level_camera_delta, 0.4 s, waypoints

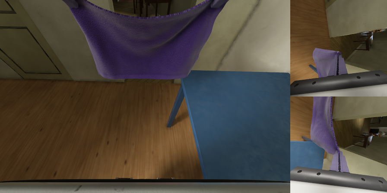R 195 71 387, -1 66 75, -1 -75 66, 3. L -198 71 387, 0 66 75, -1 -75 66, 3. Base. Head 0 52. Camera 479, 0 78 62, 100 0 0

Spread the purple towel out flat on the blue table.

R500500501500500500497 L501500501500500500497 B567500499
